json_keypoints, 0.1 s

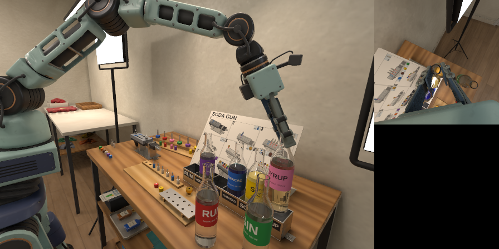R 543 -550 282, 32 -34 -88, -74 -68 -1, 27. Base. Camera 63 -734 422, 63 74 -24, 77 -64 1
{"arm": {"points": [504.8, -508.8, 387.8, 560.4, -533.9, 281.9, 526.2, -565.5, 281.6]}, "base": [0.0, 0.0, 0.000]}

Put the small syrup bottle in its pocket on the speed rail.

{"arm": {"points": [506.1, -506.6, 390.3, 553.1, -540.7, 284.9, 538.3, -554.6, 284.7]}, "base": [0.1, -0.2, 0.000]}
